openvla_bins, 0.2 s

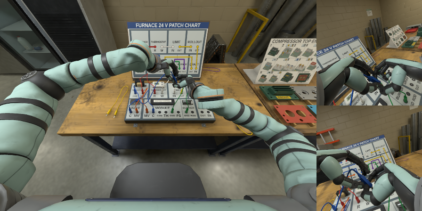R 75 -111 492, -77 -8 64, 49 -70 51, 3, tips 15 26 90, 16 47 92, 6 37 53. L 70 -125 473, 50 58 64, -39 81 -43, 24, tips 13 -23 104, 20 -60 105, 6 -59 105. Base. Head 0 49. Camera 572, 0 -58 -81

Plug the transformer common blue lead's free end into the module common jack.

128 128 128 128 128 128 0 128 128 128 128 128 128 128 128 128 128 128 128 128 128 128 82 128 125 128 128 130 128 128 130 128 128 128 128 128 128
